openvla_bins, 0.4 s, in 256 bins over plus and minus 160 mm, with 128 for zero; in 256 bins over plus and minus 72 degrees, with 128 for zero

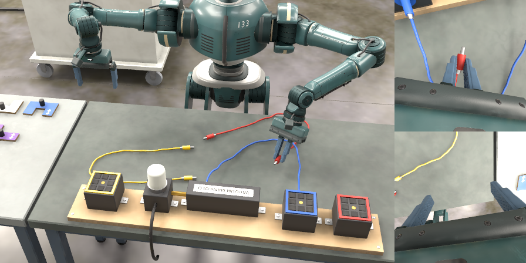R -332 -162 1618, 2 76 65, -99 -8 12, 110. L 268 83 1578, -27 91 30, -81 -38 44, 14. Base. Camera 1185, -2 -76 -65

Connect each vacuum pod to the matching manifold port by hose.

128 128 128 128 128 128 255 205 151 100 128 106 110 0 128 128 128
